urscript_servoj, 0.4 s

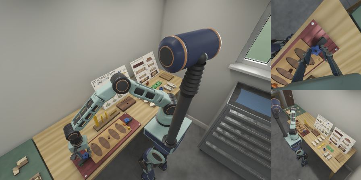R joints -48 51 22 82 -22 51 -74, 300 518 79, 1 1 -100, 49 87 1, 42. Torso joints 434. Base. Camera -179 559 942, 51 -56 -65, -74 -67 0
servoj([-0.8427, 0.8877, 0.3902, 1.4272, -0.3908, 0.8948, -1.2867])
rq_move(177)
set_torso([0.434])
set_base([0.000, 0.000, 0.0000])

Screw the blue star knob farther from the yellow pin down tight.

servoj([-0.9407, 0.8634, 0.2365, 1.4288, -0.2415, 0.8712, -0.7761])
rq_move(195)
